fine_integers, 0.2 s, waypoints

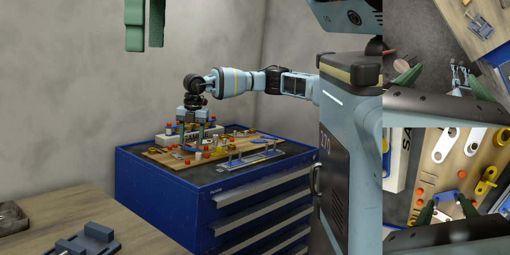R 454 -470 1014, 0 0 -100, -99 15 0, 59. L 440 362 1398, 0 0 -100, 0 -100 0, 110. Base. Camera 331 850 1418, 9 -96 -26, -99 -11 6
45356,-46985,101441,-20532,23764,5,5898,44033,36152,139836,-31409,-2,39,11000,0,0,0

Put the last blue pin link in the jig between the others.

43750,-46816,104887,-21273,23021,102,4954,43975,36180,139875,-31411,-1,26,11000,4,-3,2
